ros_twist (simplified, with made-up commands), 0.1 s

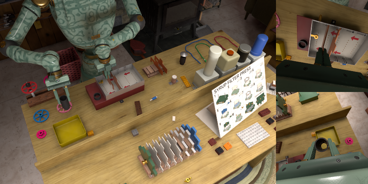R 522 -344 214, 59 -7 -80, -9 -100 2, 39. L 428 -68 159, 7 0 -100, 0 100 0, 2. Base. Camera 1328 -373 1185, -54 31 -78, 48 87 1

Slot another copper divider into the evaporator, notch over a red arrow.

right_twist: {linear: {x: 0.000, y: 0.000, z: 0.000}, angular: {x: 0.00, y: 0.00, z: 0.00}}
right_gripper: {position: 0.029}
left_twist: {linear: {x: 0.001, y: -0.002, z: -0.017}, angular: {x: 0.01, y: -0.02, z: 0.01}}
left_gripper: {position: 0.004}
cmd_vel: {linear: {x: 0.000, y: 0.000}, angular: {z: 0.00}}
